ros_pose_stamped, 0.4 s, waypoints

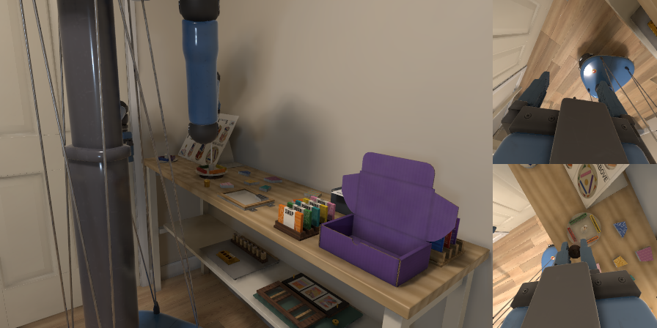R 467 -12 1081, 33 28 -90, 64 -77 0, 23. L 342 360 922, 0 0 -100, -10 -99 0, 94. Base. Camera -772 -723 1253, 90 38 -23, 39 -92 2
right_pose: {position: {x: 0.4675, y: -0.0118, z: 1.0809}, orientation: {x: -0.916, y: -0.334, z: -0.209, w: 0.077}}
right_gripper: {position: 0.0226}
left_pose: {position: {x: 0.3423, y: 0.3597, z: 0.9220}, orientation: {x: -0.999, y: 0.050, z: -0.001, w: 0.001}}
left_gripper: {position: 0.0940}
base: {forward: 0.0000, left: 0.0000, turn_left: 0.000}

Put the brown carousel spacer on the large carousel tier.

right_pose: {position: {x: 0.5171, y: -0.0072, z: 1.1004}, orientation: {x: -0.916, y: -0.333, z: -0.211, w: 0.076}}
right_gripper: {position: 0.0000}
left_pose: {position: {x: 0.3431, y: 0.3600, z: 0.9220}, orientation: {x: -0.999, y: 0.050, z: -0.001, w: 0.001}}
base: {forward: 0.0001, left: 0.0003, turn_left: 0.000}
